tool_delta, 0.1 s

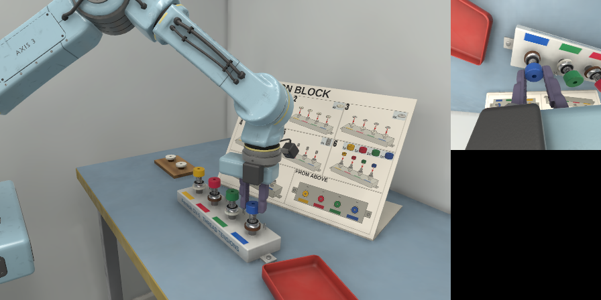R 65 332 622, 0 100 -1, -86 0 51, 25. Camera 427, 0 34 94, 100 0 0

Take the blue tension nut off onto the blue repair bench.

R495501501499500442475
